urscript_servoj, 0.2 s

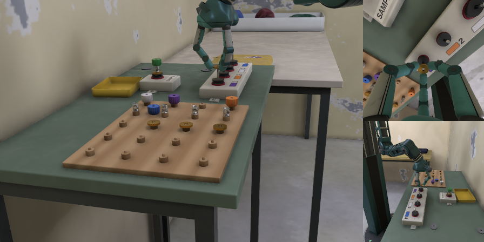R joints 22 1 106 30 -80 131, 419 -81 82, 0 0 -100, -88 -48 0, 23, tips 0 -20 152, 17 10 152, -17 10 152. Torso joints 828. Base. Camera -68 785 292, 54 -77 -34, -83 -56 -4
servoj([0.3897, 0.0106, 1.8497, 0.5289, -1.3985, 2.2859])
rq_move(216)
set_thumb([0.000, -0.020, 0.152])
set_index([0.017, 0.010, 0.152])
set_middle([-0.017, 0.010, 0.152])
set_torso([0.828])
set_base([0.000, 0.000, 0.0000])

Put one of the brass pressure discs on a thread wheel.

servoj([0.3906, 0.0099, 1.8370, 0.5306, -1.3873, 2.2784])
rq_move(242)
set_thumb([0.000, -0.017, 0.151])
set_index([0.013, 0.007, 0.151])
set_middle([-0.015, 0.008, 0.152])
